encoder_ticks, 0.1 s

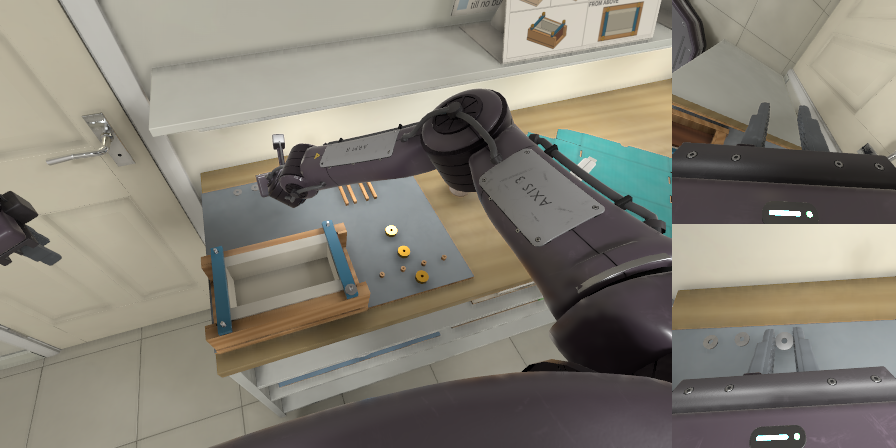R joints 83 8 -125 61 -23 -31 -42, 729 -41 56, 78 5 -62, 6 -100 0, 20. L joints 110 63 -111 96 -77 3 63, 528 361 200, 17 -1 -99, 85 51 14, 32. Torso joints 815. Base. Head -16 54. Camera 128 -17 657, 56 -17 -81, -28 -96 0
2993,2144,630,2742,1789,1692,1574,20,3299,2763,780,3135,1172,2088,2761,32,815,0,0,2048,1865,2660

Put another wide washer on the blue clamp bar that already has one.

3035,2238,637,2913,1779,1611,1586,18,3298,2765,779,3135,1173,2087,2760,32,816,0,0,2048,1865,2660
